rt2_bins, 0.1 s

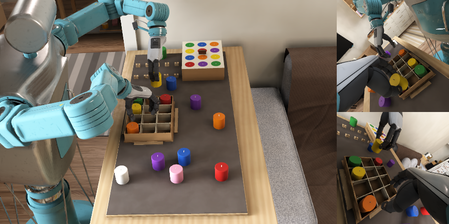R 422 -7 118, 0 1 -100, 87 50 1, 55, tips 15 12 124, 24 82 125, 6 82 125. L 459 182 149, 0 0 -100, 0 100 0, 35, tips 15 -23 124, 24 -73 125, 7 -73 125. Base. Camera 600 -1106 997, -6 78 -62, 100 3 -6

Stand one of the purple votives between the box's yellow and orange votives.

0 134 111 128 128 128 128 107 128 128 128 128 128 128 128 128 128 132 110 128 128 128 128 202 128 128 128 128 128 128 128 128 128 128 128 128
